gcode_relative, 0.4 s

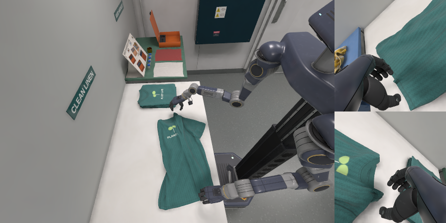R 506 -354 81, 3 0 -100, 100 0 3, 50, tips 15 15 125, 21 80 125, 4 79 125, -13 80 122, -28 82 109. L 356 262 81, 4 0 -100, -100 0 -4, 47, tips 15 -17 124, 21 -79 125, 4 -80 125, -13 -80 122, -28 -82 109. Base. Camera 539 427 1030, 4 -62 -78, -100 1 -5

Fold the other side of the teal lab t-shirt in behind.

T1 G91 G1 X10.9 Y-2.5 Z-25.3 A0.0 B0.0 C0.0 S51.1
T1 M100 (thumb) -0.1 -1.1 0.0
T1 M100 (little) -0.1 0.9 0.0
T2 G91 G1 X-23.4 Y-7.2 Z-20.3 A0.0 B0.0 C0.0 S41.7
T2 M100 (thumb) 0.1 -3.4 0.0
T2 M100 (index) 0.0 2.5 0.0
T2 M100 (middle) 0.0 1.2 0.0
T2 M100 (ring) 0.0 1.9 0.0
T2 M100 (little) 0.0 2.1 0.0
